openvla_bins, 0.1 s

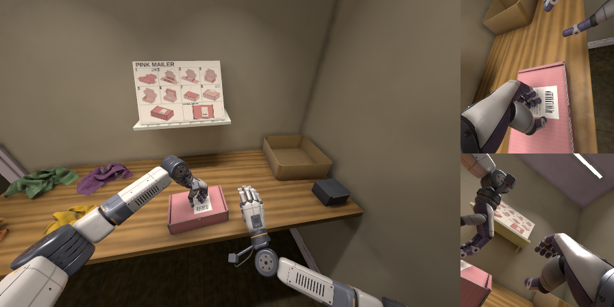R 45 178 617, -25 -31 92, -7 -94 -34, 60, tips 15 9 124, 21 84 125, 4 84 125, -13 84 122, -27 87 110. L -145 213 671, -17 91 38, -67 17 -72, 30, tips 15 -24 124, 21 -69 125, 4 -69 125, -12 -70 122, -28 -72 109. Base. Camera 1461, 0 -84 -55

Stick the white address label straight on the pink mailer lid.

128 128 128 128 128 128 160 128 128 128 128 128 128 128 128 128 128 128 128 128 128 128 131 133 118 128 128 128 81 128 128 128 128 128 128 128 128 128 128 128 128 128 128 128 128 128 128
